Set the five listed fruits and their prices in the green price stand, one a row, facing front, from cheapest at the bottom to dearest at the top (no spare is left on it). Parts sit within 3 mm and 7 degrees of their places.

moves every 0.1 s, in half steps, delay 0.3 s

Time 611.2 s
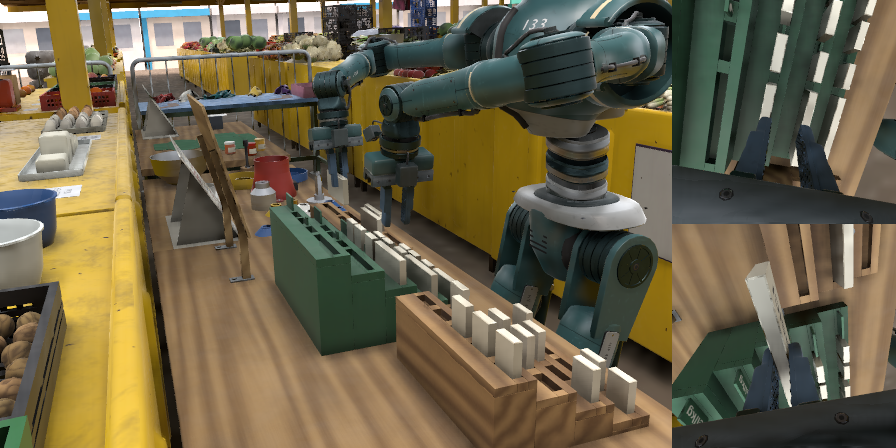C517 R500585592505599484595500530011e522521668 L527587520494598518595500530026e577518449

R508490396e462496411 L545512400
R508488396e467494402 L544510399
R511490396e476498405 L545512400
R511490396e483500403 L545512400
R509490395e490498401 L544514402
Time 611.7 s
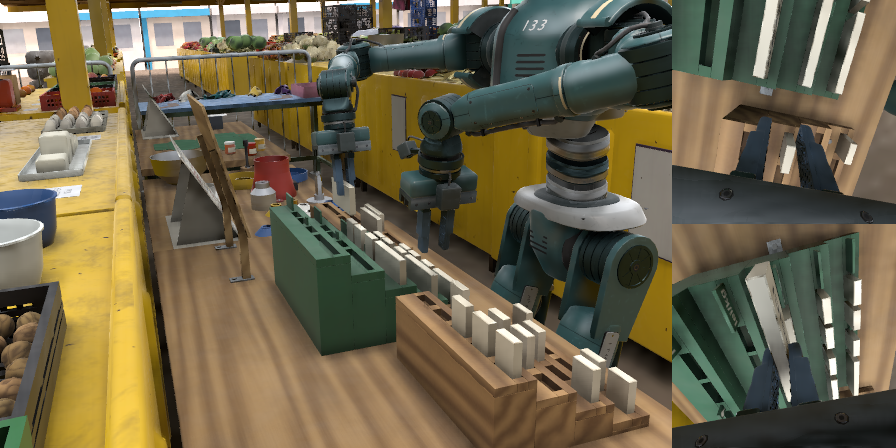C517 R503583566506599484595499530011e512521648 L538589495494598517595500530026e598518439

R508492396e497498400 L543520406
R509490395 L536522416
R509494395 L526524442
R507500398 L514520470
R506520411 L506512487
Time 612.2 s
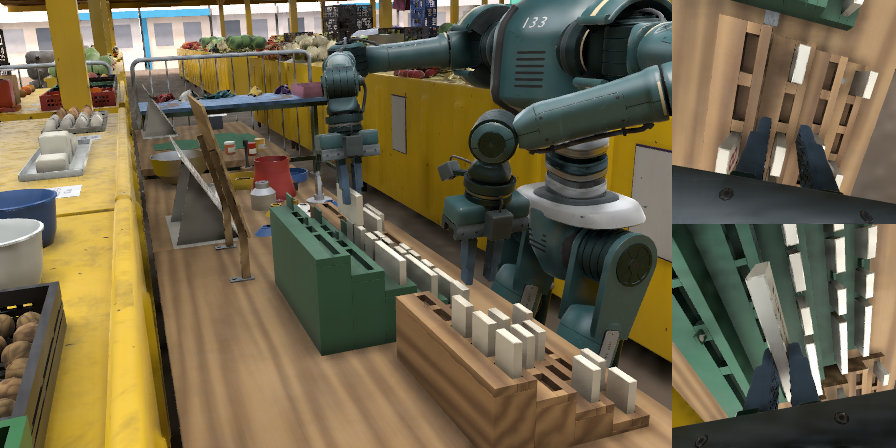C517 R506580534506599484595499530011e508520614 L551594465494598518595500530026e624518437

R505534429 L500504497
R502538459
R501532484
R499518499
hold
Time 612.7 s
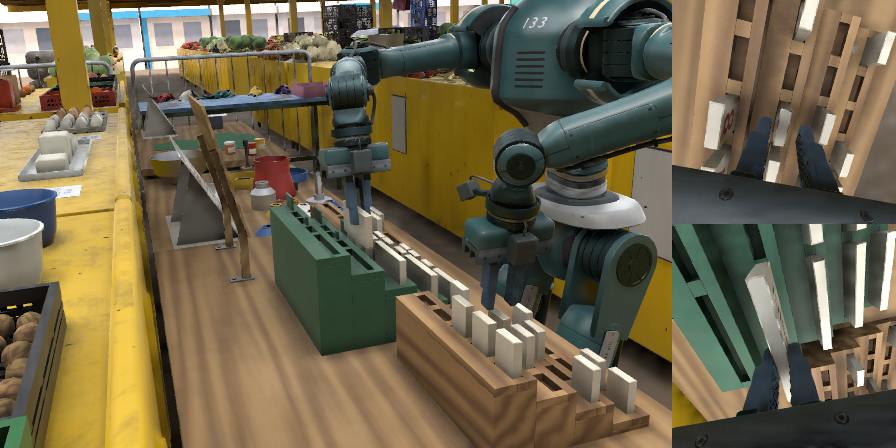C517 R509584510506599484595499530011e514524592 L553598459494598517595500530026e626518437

hold
hold
R500508500 L500508500499498501500
R500514500 L500518500
R500520500 L501530501
R500524500 L500536500500500500494
